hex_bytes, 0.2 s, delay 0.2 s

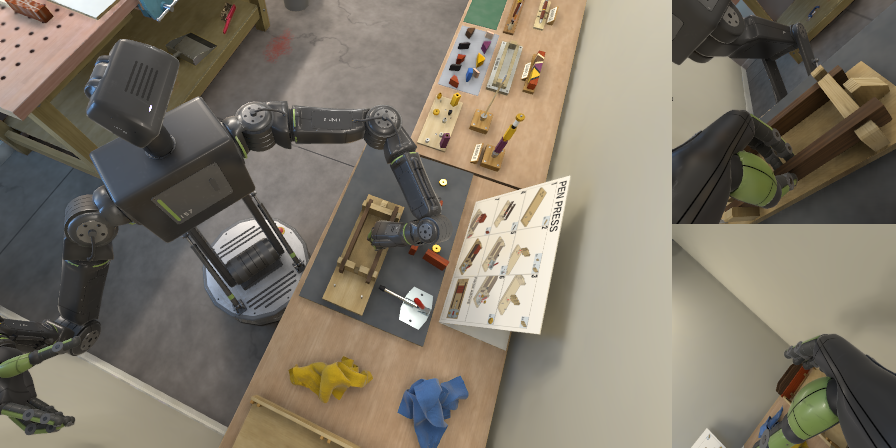R -451 607 -8, 99 9 13, 14 -5 -99, 96, tips 15 -12 123, 21 106 124, 4 106 125, -13 107 122, -28 104 102. L 119 959 359, -5 100 -6, 93 3 -37, 5, tips 13 -35 124, 23 -55 125, 3 -56 124, -10 -43 56, -22 -41 51. Base. Camera 1030, -2 92 40, 100 2 0

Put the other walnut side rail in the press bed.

8008008008008008000008008008008008008008008008008008008008008008008037FB835800800800FFF800800800800800800800800800800800800800800800800800800
